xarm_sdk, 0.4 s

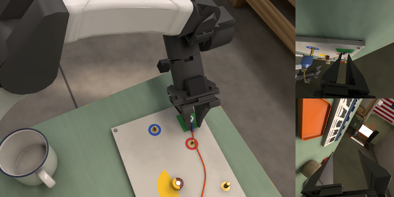R 269 -299 928, 95 3 -30, 21 68 70, 75. L 517 287 826, 4 -73 -68, 100 -2 8, 18. Camera 349 83 1365, 16 46 -87, 96 -29 2
right.set_servo_cartesian([269.2, -299.2, 928.0, 113.4, 40.1, 107.2])
right.set_gripper_position(850)
left.set_servo_cartesian([517.2, 287.1, 825.9, 173.0, 46.4, 83.6])
left.set_gripper_position(205)

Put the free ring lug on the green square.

left.set_servo_cartesian([517.4, 287.0, 829.8, 173.0, 46.5, 83.6])
